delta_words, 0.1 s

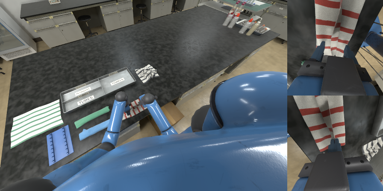R -16 755 383, -22 91 36, -47 -42 78, 2. L -142 764 309, 1 100 -2, 50 -2 -86, 64. Base. Head -21 59. Camera 1590, 0 86 51, 100 0 0

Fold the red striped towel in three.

R right 0 close 2 L left 2 down 2 near 3 tipnear 1 tipright 1 B500500500
